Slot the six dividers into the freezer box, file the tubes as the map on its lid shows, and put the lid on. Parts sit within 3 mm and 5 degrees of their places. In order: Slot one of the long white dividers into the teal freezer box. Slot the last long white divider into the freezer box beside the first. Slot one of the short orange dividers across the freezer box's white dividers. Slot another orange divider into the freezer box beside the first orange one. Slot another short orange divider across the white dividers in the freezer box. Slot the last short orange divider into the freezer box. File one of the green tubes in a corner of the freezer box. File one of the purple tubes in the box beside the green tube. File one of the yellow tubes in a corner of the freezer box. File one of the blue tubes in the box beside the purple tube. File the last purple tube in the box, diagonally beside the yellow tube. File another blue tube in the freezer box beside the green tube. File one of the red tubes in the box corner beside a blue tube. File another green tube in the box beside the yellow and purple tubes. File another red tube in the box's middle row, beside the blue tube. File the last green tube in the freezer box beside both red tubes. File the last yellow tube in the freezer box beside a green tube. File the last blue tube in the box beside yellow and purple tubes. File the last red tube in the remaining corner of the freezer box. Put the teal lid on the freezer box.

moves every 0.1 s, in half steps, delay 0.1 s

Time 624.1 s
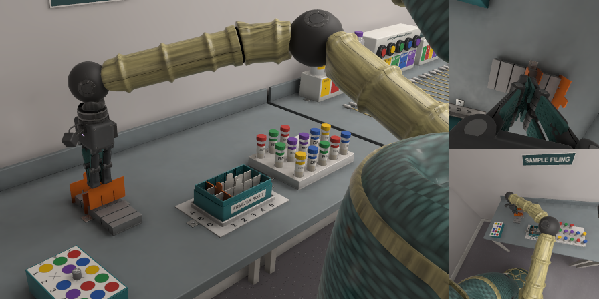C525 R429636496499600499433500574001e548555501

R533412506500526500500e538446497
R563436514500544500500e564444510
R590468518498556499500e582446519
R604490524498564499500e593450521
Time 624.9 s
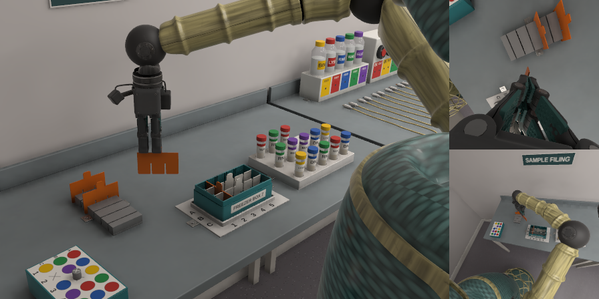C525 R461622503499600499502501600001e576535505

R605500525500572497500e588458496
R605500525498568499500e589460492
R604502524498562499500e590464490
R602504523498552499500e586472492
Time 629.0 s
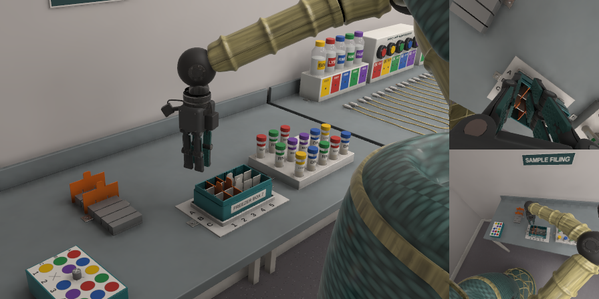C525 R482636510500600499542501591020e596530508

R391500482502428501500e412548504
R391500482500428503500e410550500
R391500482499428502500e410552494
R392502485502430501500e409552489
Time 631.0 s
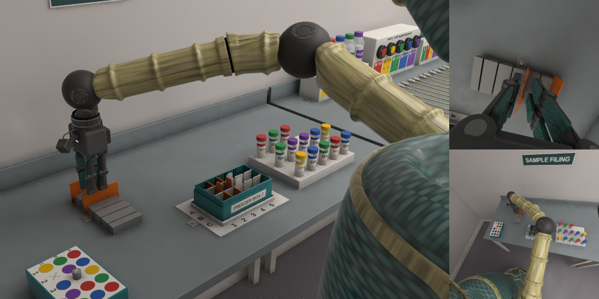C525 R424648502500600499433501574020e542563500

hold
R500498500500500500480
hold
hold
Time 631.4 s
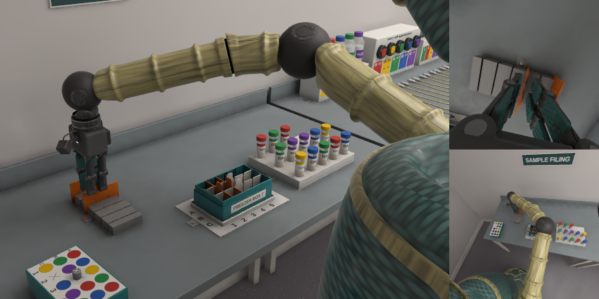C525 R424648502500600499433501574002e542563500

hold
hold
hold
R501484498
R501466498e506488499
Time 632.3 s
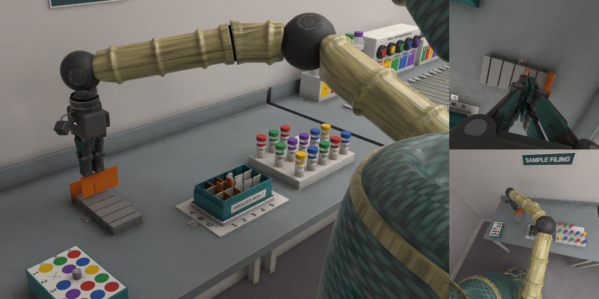C525 R425631502500600499435500576001e545555499

R562436512500536500500e563446514
R590466518498548499500e584446526
R603488521498554499500e594452529
R605496523498558499500e597456526
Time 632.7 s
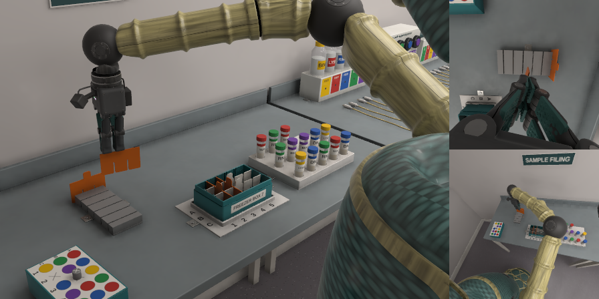C525 R442622505499600500463500593001e562544504

R605502520498560499500e596458521
R606502521498564499500e594456514
R608500522498566499500e593456508
R606500521498564499500e593458503
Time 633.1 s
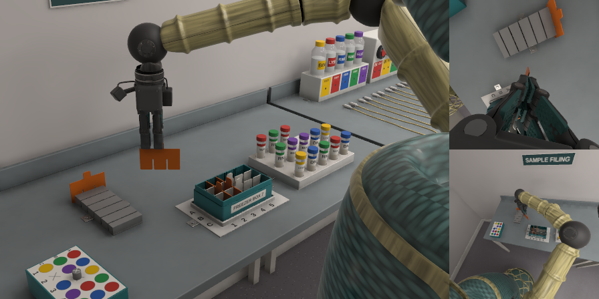C525 R462622509499600499503501600001e577536507

R606500521498564499500e591462498
R605500523500562497500e591464496
R606500521500556497500e589468494
R605502520498552499500e590472493
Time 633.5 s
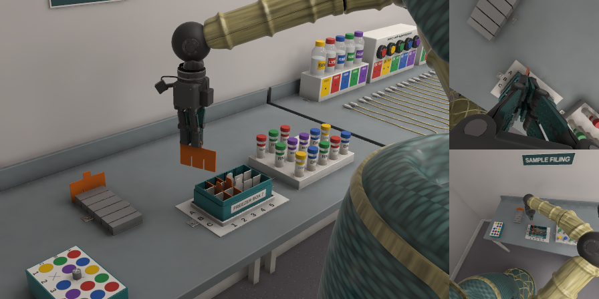C525 R485622514499600499547501588001e597528507

R602506520500544500500e589478492
R592510520501534498500e577486493
R566516514500522497500
R535520508498514499500
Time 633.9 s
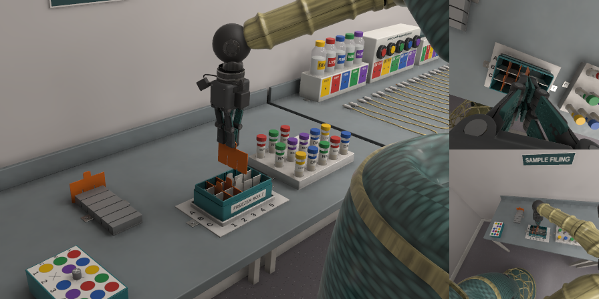C525 R507624518499600499572501569001e619523505

R512514502
hold
R500500500
hold
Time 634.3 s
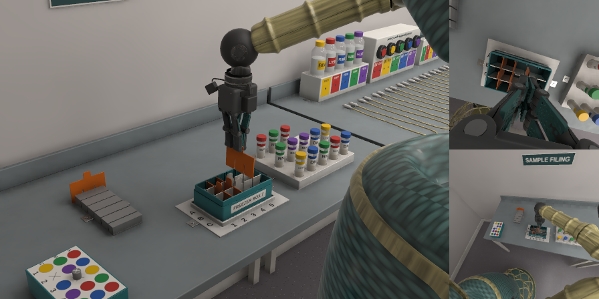C525 R508626518499600499574501567001e620523505

hold
hold
R497510500
R499522502
R499526502
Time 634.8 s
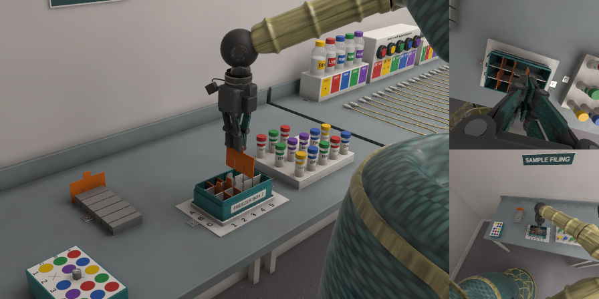C525 R508628519499600499574501567001e619524506

R499524502
R498520499
R498520499
R498528499e494514511
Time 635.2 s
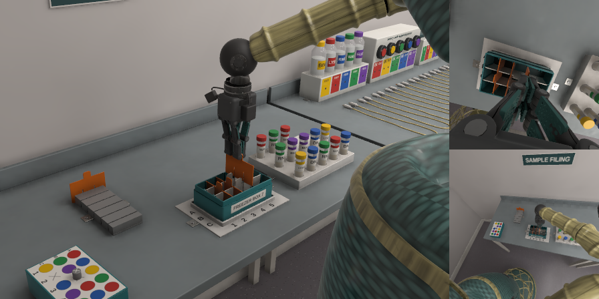C525 R508632519499600499574501567001e618525506

R500540500e492518514
R500548500e487518513
R500546500e486518512
R500536500e490514510
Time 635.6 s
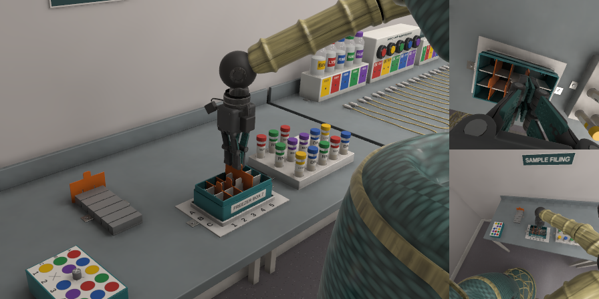C525 R508642519500600499574501567001e615529509

R500524500e493510505
hold
hold
hold
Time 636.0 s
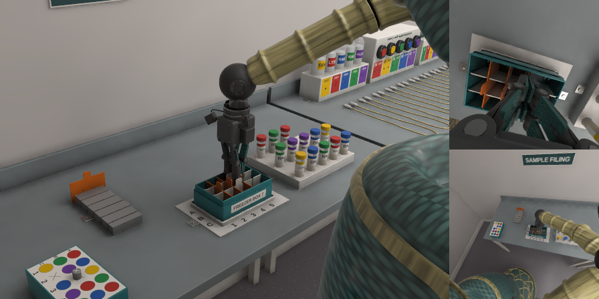C525 R508646519499600499574501567001e614530510

R500500500
R500500500500500500514
hold
hold
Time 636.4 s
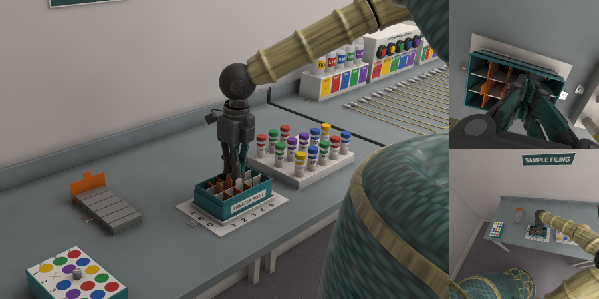C525 R508646519499600499574501567020e614530510

R498500499
R498498499
R500484500
R496466499500498500500
R467454497500484500500e485494496
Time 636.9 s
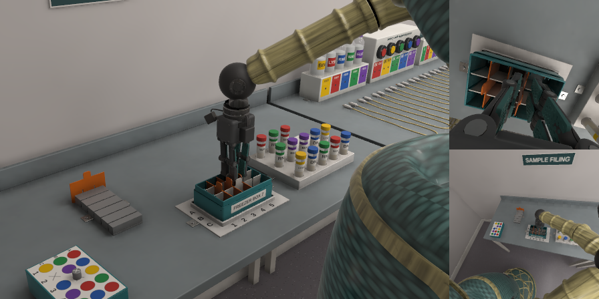C525 R508644519499600499574501567020e615529509

R433454495500468500500e458504502
R404472495500458500500e428518507
R391490492501454498500e410530510
R388500492501448498500
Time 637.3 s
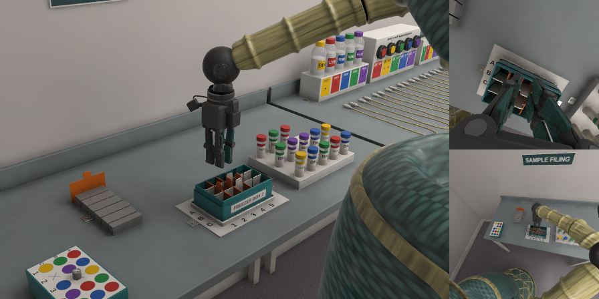C525 R496636518499600499559501581020e607530510

R388500492502444501500
R388500492500440503500e408544503
R388500492500438503500e406550502
R387502494502436501500e406552496
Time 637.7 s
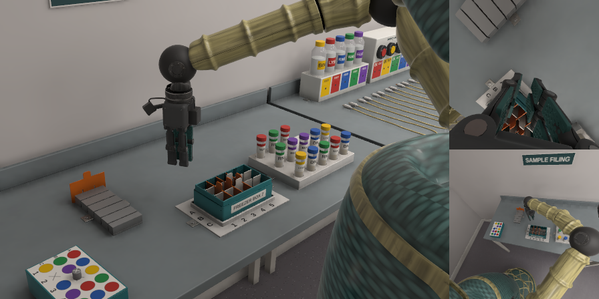C525 R472636517500600499522501598020e586539511

R385502493502436501500e402552488
R387500491502438501500e401552482
R387500494502442501500e401554477
R387500494502446501500
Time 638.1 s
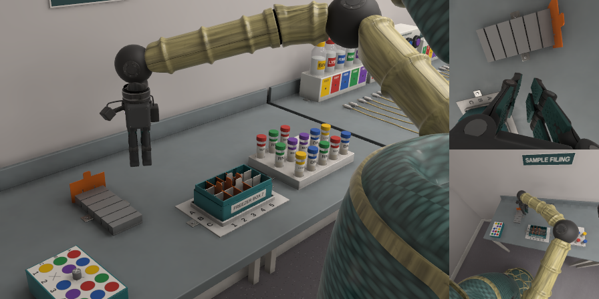C525 R447636515500600499475501597020e565550508

R388504492500450503500
R388508492500456503500
R398516493502464501500e400562448
R430524495502478501500
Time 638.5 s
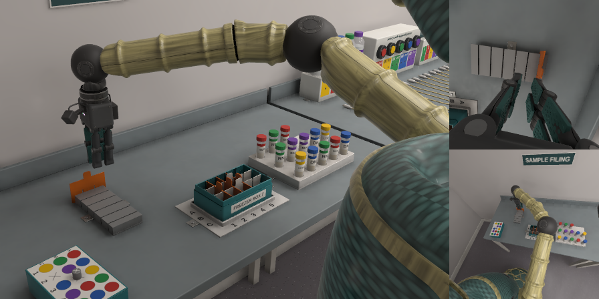C525 R421637514500600498439502579020e537565497

R463528498503488503500
R488516503503496503500
hold
hold
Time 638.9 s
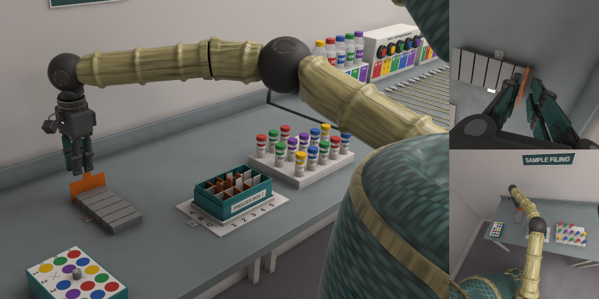C525 R414641513500600499433501574020e532569494

hold
R500512500
R499524502
R499530502
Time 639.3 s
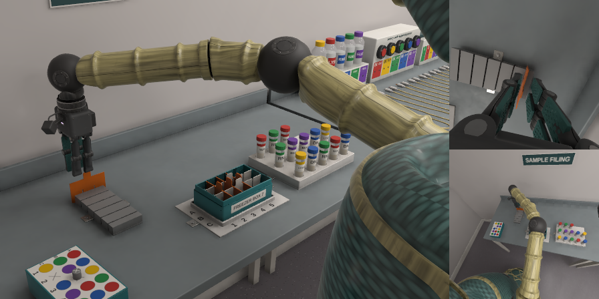C525 R413643513500600499433500574020e531570494

R500526500
R501516498
hold
hold
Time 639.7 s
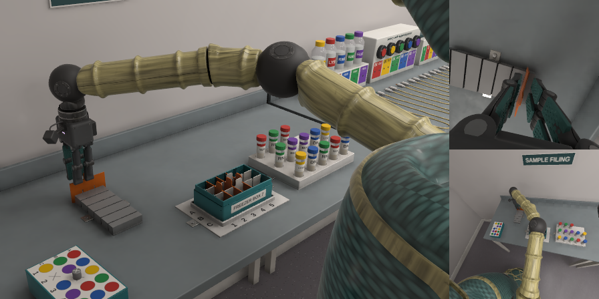C525 R413648513500600499433500574020e531572495

R500500500500500500480
hold
hold
R500498500
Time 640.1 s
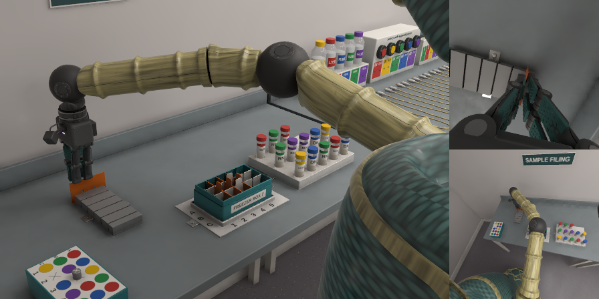C525 R413648513500600499433500574001e531572495

hold
hold
hold
R500484500
R500464500
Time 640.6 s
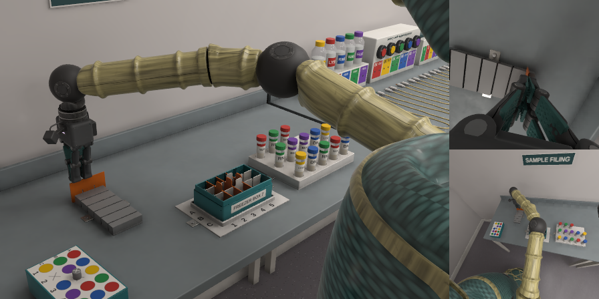C525 R413647514500600499433501574001e531571494

R501438498e501476496
R504420498e509466495
R519410502500510500500e521450499
R540412504500522500500e542438511
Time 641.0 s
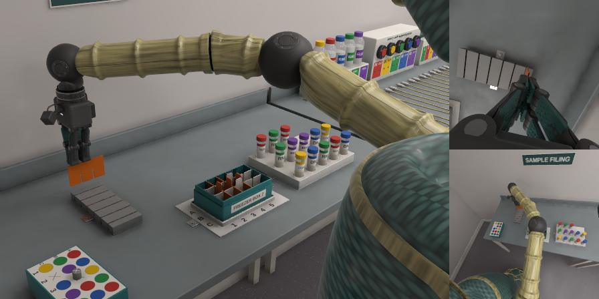C525 R414633514499600499434500575001e532567494

R572440506500532500500e573438533
R597472511498540499500e596442546
R610492513498546499500e605448548
R612498513498550499500e606452544
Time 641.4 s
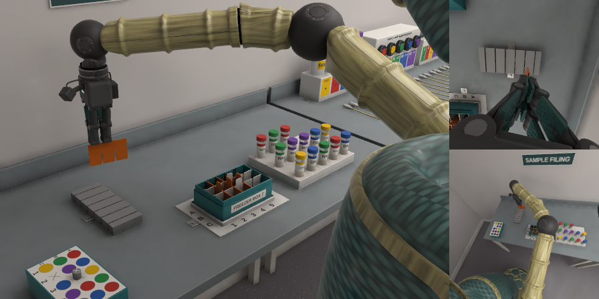C525 R433623516499600500459500591001e553550502

R612500510498552499500e605454535
R611500512498554499500e601456527
R611502512498556499500
R611502512498558499500
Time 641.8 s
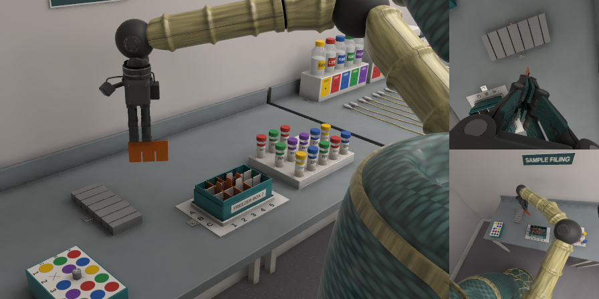C525 R457623518499600500497500600001e575540508

R611500512498558499500e599460510
R611500512498558499500e599466508
R611502512498556499500e597468501
R611502512498552499500e598468496
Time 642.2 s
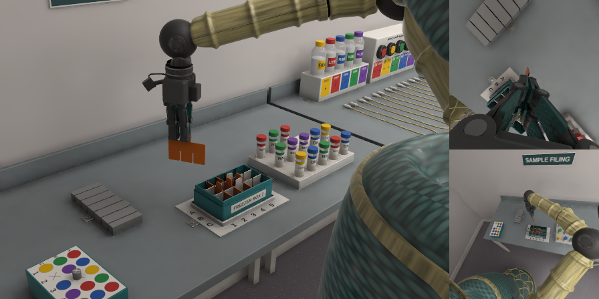C525 R480623521499600500539500592001e597532509

R611500512498548499500e597470493
R611502512498544499500e597474491
R608506512498538499500e594482491
R598510512498530499500e586490492
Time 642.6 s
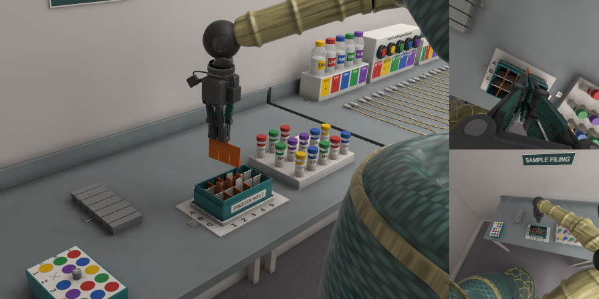C525 R504623523499600500566501575001e618526507

R571516508498520499500e559498496
R539522503500512497500e527504501
R514516501500506497500e507502501
hold
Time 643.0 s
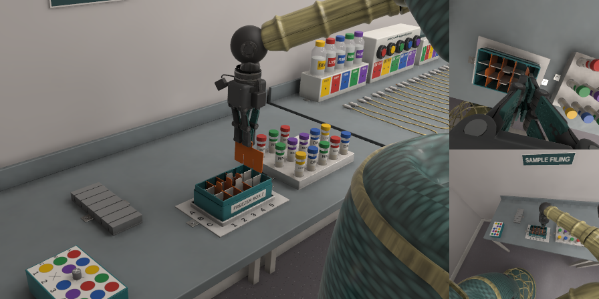C525 R514627524500600499574501567001e626526507

hold
hold
R497514500
R496526502
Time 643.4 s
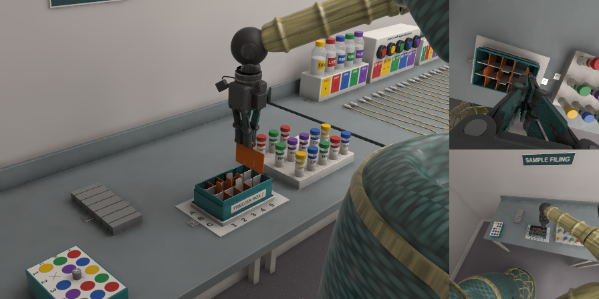C525 R514627525500600499574501567001e626526507

R497530500
R500526500
R500526500
R500532500e496516512
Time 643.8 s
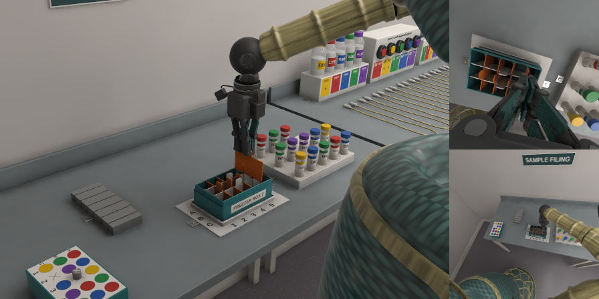C525 R514634525500600499574501567001e624528508

R500546500e493522515
R500556500e487522516
R500548500
R498530499
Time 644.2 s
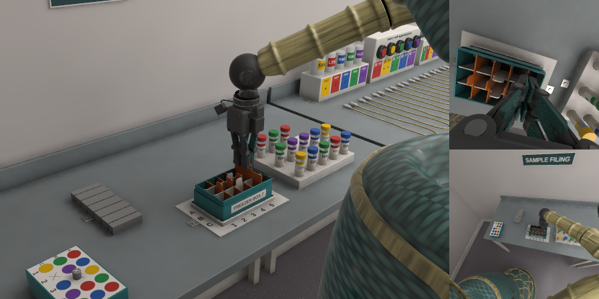C525 R514644525500600499574501567001e622532511

R498514499
hold
hold
hold
R500498500500500500514
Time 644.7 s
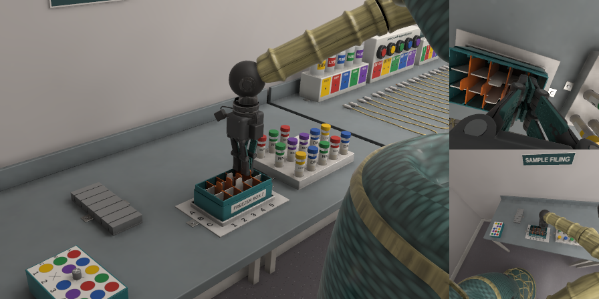C525 R514646525500600499574501567001e621533512

hold
hold
hold
R500494500
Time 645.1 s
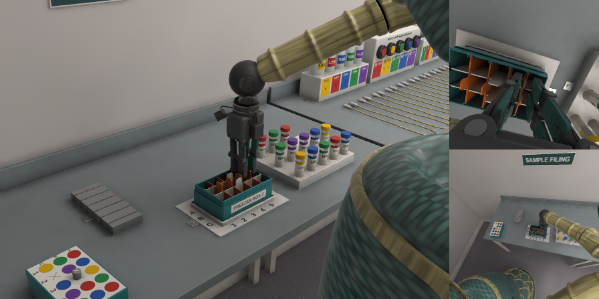C525 R514646525500600499574501567020e621533512

R500482500
R503462505502492501518
R512440514502476501500e537496496
R528440533500458500500e552510503
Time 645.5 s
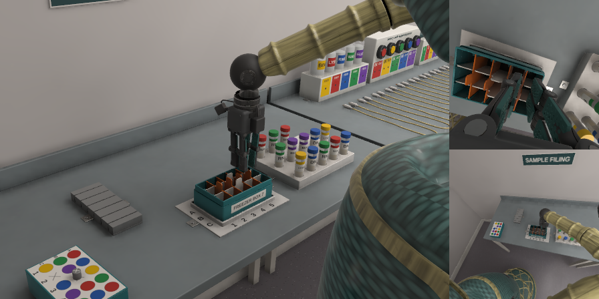C525 R515640526499600499571501571028e623531511

R545460556498446499500e561526510
R554482574500440500500e563538514
R557496576500442500500e560542515
R556502573500448500500e554540513
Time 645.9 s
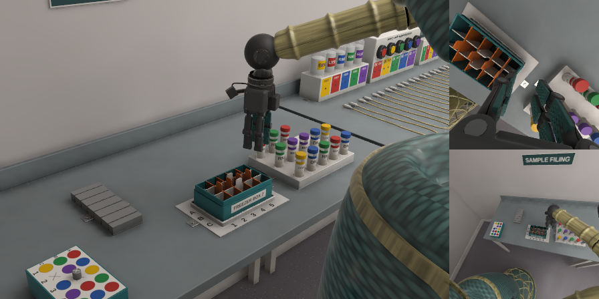C525 R524633538499600499538501593038e635536512

R553506571501454498500e545538511
R542510557501466498500
R525514536500478500500
R513514516501488498500
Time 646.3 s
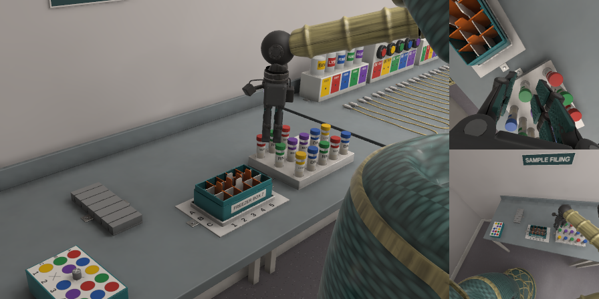C525 R535634552499600499509501600038e645544515

hold
hold
R498498499
hold
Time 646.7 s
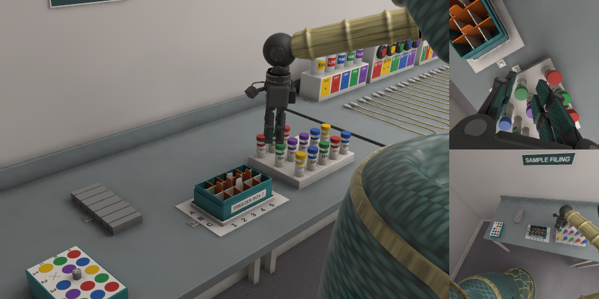C525 R536636553500600499505501600038e646545515

R500506500
R500516500
R500524500
R500528500
